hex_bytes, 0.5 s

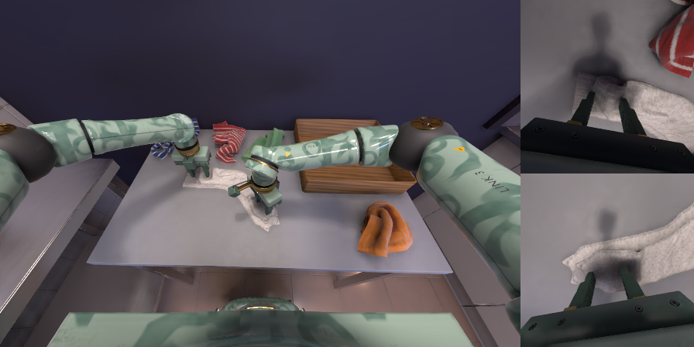R 11 514 269, 1 100 0, -56 1 83, 44. L -226 515 400, 0 100 -1, 100 0 0, 44. Base. Head 0 52. Camera 1338, 0 79 61, 100 0 0

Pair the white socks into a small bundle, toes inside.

8067897047F98027FD86976D74A5A180080080099E800800800800800
